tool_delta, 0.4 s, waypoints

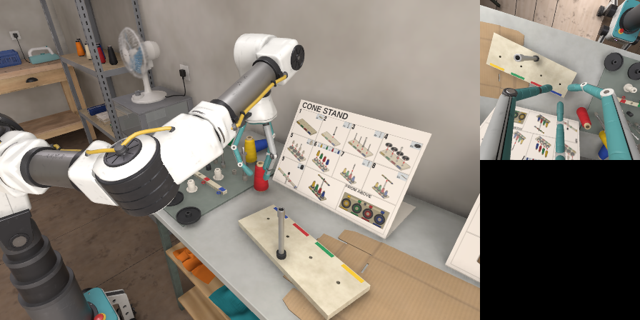R 26 422 666, 0 100 -1, -45 1 89, 38, tips 0 -25 200, 22 12 199, -22 13 199. Base. Camera 630, -3 50 87, 100 6 0

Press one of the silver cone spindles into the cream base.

R478666520500500492501t500499500i500500500m500500500 B500500500
